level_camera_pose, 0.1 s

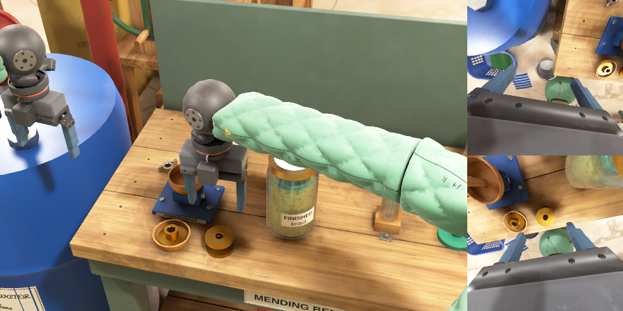R -54 736 764, 0 100 0, 97 0 -26, 82. L -384 687 878, 0 100 0, 93 0 -36, 110. Camera 1687, -2 64 77, 100 3 0
R486684441500600500597500474082 L404672469500600500593500464110

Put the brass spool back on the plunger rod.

R487694441500600500597500474082 L404672470500600500593500464110
